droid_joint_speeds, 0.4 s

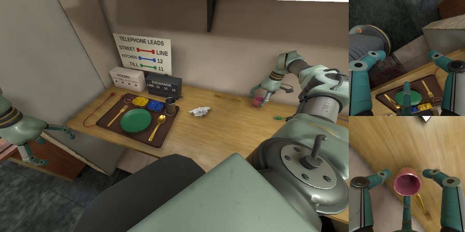R joints 88 86 -96 46 -116 101 36, 287 -784 849, 0 0 -100, 31 95 0, 78, tips 0 -47 147, 41 23 147, -41 24 147. L joints 97 45 -91 102 -122 114 59, 496 237 931, 0 0 -100, 77 63 0, 101, tips 0 59 147, 51 -30 147, -51 -29 147. Torso joints 295. Base. Head -31 49. Camera 91 -43 1327, 56 -34 -75, -52 -85 0

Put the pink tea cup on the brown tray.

[-0.06, 0.00, -0.01, 0.00, 0.09, -0.08, 0.03, 0.45, 0.000, 0.000, 0.000, 0.000, 0.000, 0.000, 0.000, 0.000, 0.000, 0.00, 0.00, 0.00, 0.00, 0.00, 0.00, 0.00, 0.29, 0.000, 0.000, 0.000, 0.000, 0.000, 0.000, 0.000, 0.000, 0.000, 0.000, 0.000, 0.000, 0.000, 0.00, 0.00]
